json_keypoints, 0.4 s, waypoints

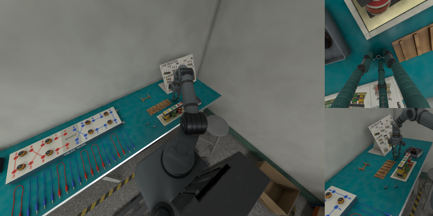R 535 -408 20, 1 -1 -100, -28 96 -1, 38. Camera 1 125 828, 50 -35 -79, -58 -82 0
{"arm": {"points": [533.8, -407.2, 140.4, 542.8, -436.1, 20.7, 526.6, -380.3, 20.1]}}

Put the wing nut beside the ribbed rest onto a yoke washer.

{"arm": {"points": [533.4, -407.0, 137.4, 542.5, -436.0, 17.7, 526.2, -380.2, 17.1]}}
